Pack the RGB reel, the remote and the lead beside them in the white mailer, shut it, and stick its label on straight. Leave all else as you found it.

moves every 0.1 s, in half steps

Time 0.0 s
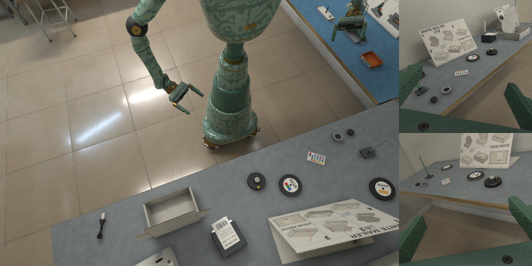C563 R482750415581518444442505419110e423671464 L668720483461512409417538541110e662648548

hold
R507494497501502502500 L492496494
R518488490503502503500 L482490484503498500500
R536476478507506505500 L462480466506498501500
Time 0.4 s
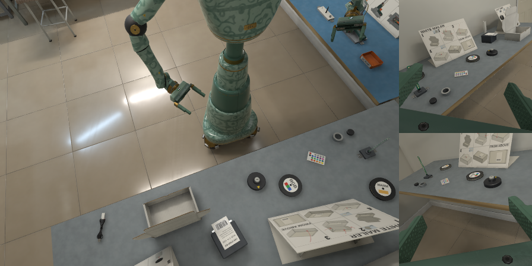C563 R484748414580520443441506419110e422670464 L665719481461513409417537541110e663646547

R557464466510512510500 L440468448510498502500
R571454458513514513500 L428460437513496503500
R578450457513514513500 L421458435514496501500
R572454462512512511500 L425462437513496500500
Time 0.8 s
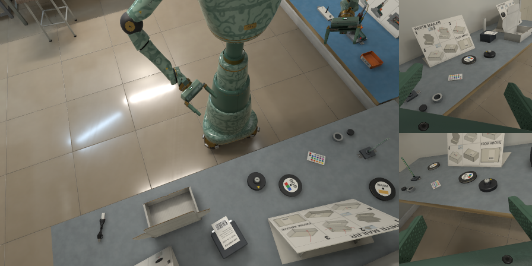C563 R499739405571531437432508427110e419666462 L650711468464521409415533541110e668634544

R564458468512510511500 L436468441511498501500
R558460470510510510500 L445472445511498501500
R558462470509510508500e516508479 L449474444513496503500
R558462470509508508500e521494447 L453476443515496503500
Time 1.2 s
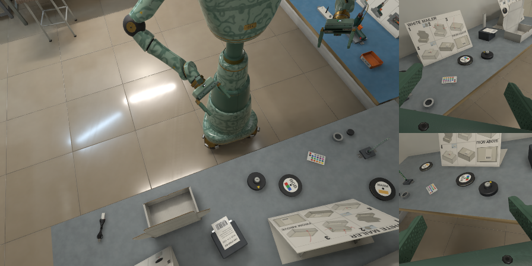C563 R512730398565540435427509432110e421668462 L638706456466528410414528542110e669629542

R554466469510508510500 L456480440515496503500
R547470472510508510500 L463484442515494503500
R541474477509508508500 L470486447514494501500
R539474481508508509500 L475488451514494501500
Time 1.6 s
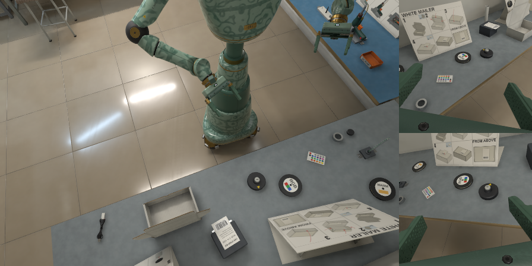C563 R522724393559548435423509437110e426666450 L630703444469537413412523541110e669632542

R539476481508508506500 L478490454514496501500
R536478481508506506500 L479492458513496503500
R531480485507506505500 L481494461511498501500
R527480486505506506500 L484494464511498501500
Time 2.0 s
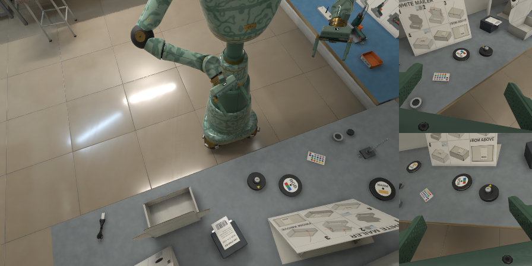C563 R529719389553554435420508441110e432666442 L626701436470544416410517541110e668639539

R526482487504504505500 L485494466511498501500
R526482487505504503500 L486496467511496501500
R530480483507506505500 L484496461513496500500
R541472477508508506500 L478494448517494502500
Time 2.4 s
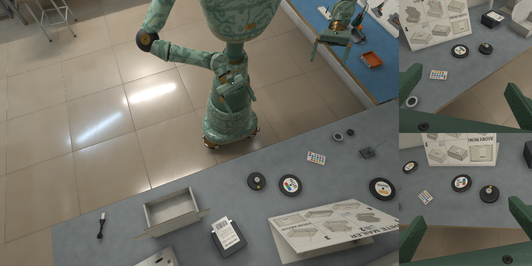C563 R535715386549559435417507444110e438666437 L622700428472551419409513540110e670639530

R551466471509510508500 L475492435521494504500e502510423
R562460468510512510500 L469490424525494503500e496512410
R571454463513512513500 L462488415529492504500
R577448461514514511500 L463486419527492504500
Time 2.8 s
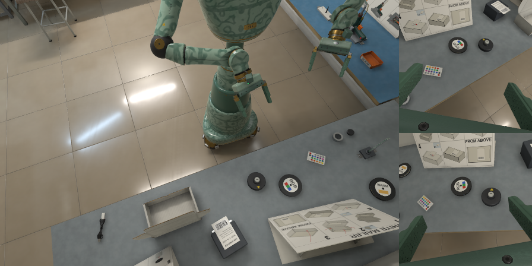C563 R548707378539567437413505452110e453666428 L615698411474564428407504537110e669641511

R577448461514514511500 L473490442520494502500
R578446462513514513500 L483492467511496501500
R576448467513514513500 L493496488
R567452471512512511500
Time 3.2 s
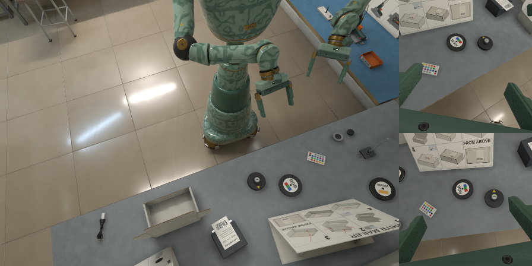C563 R564696370526576441408502461110e477661420 L612697405475569432406500535110e666641499

R548466479509508508500
R526480487505504503500 L498498501
R508492494501502502500
hold
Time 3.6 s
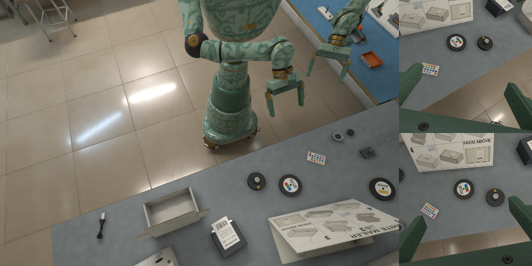C563 R569693367522579443407500464110e487657418 L612697405475569432406500535110e666641499

hold
hold
hold
R498500501
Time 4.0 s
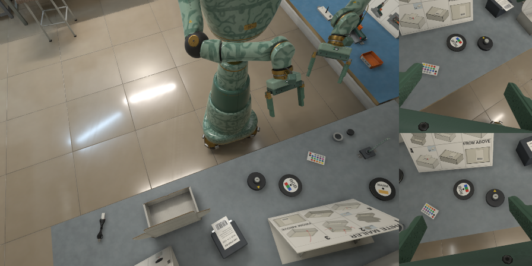C563 R570693367522579443407500464110e487657418 L612697405475569432406500535110e666641499

R498502501 L498502501
R498508501e499510498 L498510501e500508497
R500518500e500518497 L500518500e500516497
R500526500e500526497 L500524500501500502500e502526499
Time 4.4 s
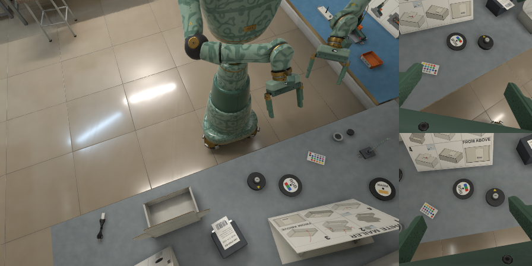C563 R569696367522579443407500464110e487659417 L612700405475569432406500535110e666643499

R500530500e499530498 L500530500e500532500
R498538501e499538498 L500540500e500538500
R498546501e499542498 L498546501e499544498
R500552500e500546500 L498552501e499548498
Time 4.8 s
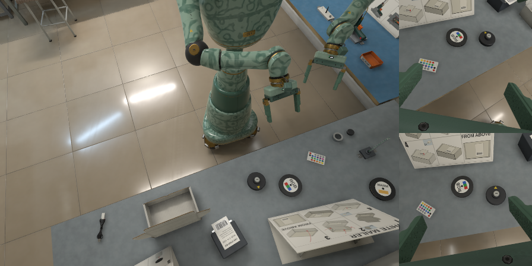C563 R569705367522579443407500464110e487667417 L612709405475569433406500535110e666650499

R500546500e499544498 L500546500e500544500
R501544502e500544497 L500542500e502542499
R500542500e500544497 L501542502e502544499
R498544501e500546497 L500544503e502546499
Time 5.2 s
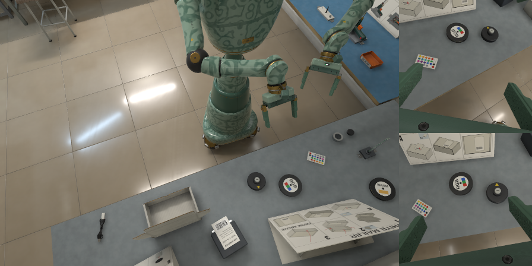C563 R569714367522579443407500464110e487676417 L612719405475569433406500535110e666660498

R498542501e499544496 L498542501e502544499
R500542500e499544496 L500542500e502544499
R500544500e500546497 L500546500e502546499
R501542502e500544497 L500542500e502544499
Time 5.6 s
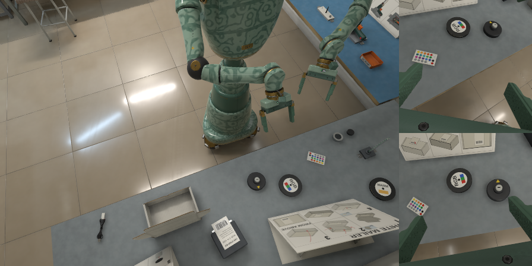C563 R569724367522579443407500464110e487686416 L612728405475569433406500535110e667669498

R500542503e500544497 L498542501e502544499
R498542501e499542496 L498542501e502542499
R498542501e499542496 L500542500e503542497
R500538500e501542494 L500538500e503542497
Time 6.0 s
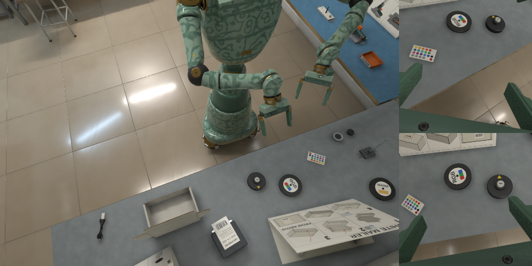C563 R569733367522579443407500464110e487695415 L612737405475569433406500535110e667678498

R500540500e501544494 L501538502e503542497
R500544500e499546496 L501542502e503544497
R500542500e499546496 L498542501e503544497
R498544501e499546496 L498546501e502548496
